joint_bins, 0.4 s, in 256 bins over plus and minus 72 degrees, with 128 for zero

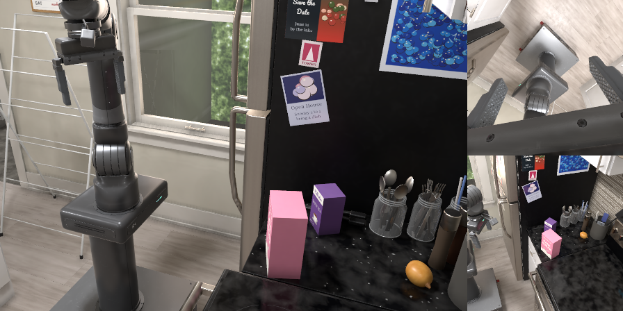R joints 62 -3 4 78 3 105 155, 264 -329 431, 5 1 -100, -55 -84 -3, 110. Camera 815 -1034 704, -28 85 -44, 95 32 3

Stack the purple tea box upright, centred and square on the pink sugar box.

126 128 129 130 129 127 124 255
